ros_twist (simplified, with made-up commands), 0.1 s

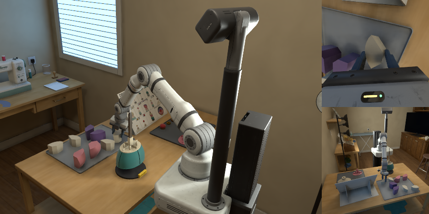R 702 -237 63, 27 -13 -95, -94 -23 -24, 49. Base. Camera -305 964 977, 46 -78 -42, -86 -52 4

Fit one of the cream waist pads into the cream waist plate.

twist: {linear: {x: 0.002, y: 0.002, z: -0.011}, angular: {x: 0.00, y: 0.00, z: 0.00}}
gripper: {position: 0.044}
cmd_vel: {linear: {x: 0.000, y: 0.000}, angular: {z: 0.00}}
